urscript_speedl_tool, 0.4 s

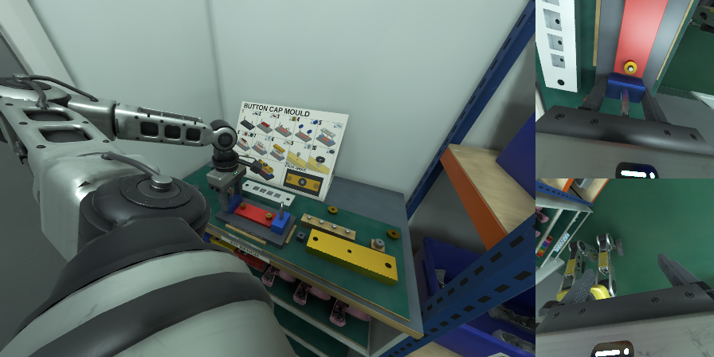R 294 198 -257, 0 100 0, 53 0 -85, 110. L -109 370 409, 0 100 0, -47 0 -88, 58. Base. Head 58 35. Camera 1251, 0 58 82, 100 0 0

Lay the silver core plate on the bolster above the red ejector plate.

speedl(in_tool([0.000, 0.000, 0.000, 0.00, 0.00, 0.00]), a=5) # right
rq_move(0) # right
speedl(in_tool([0.001, 0.000, -0.006, 0.01, 0.00, 0.00]), a=5) # left
rq_move(86) # left
set_base([0.000, 0.000, 0.000])
set_head([0.00, 0.00])
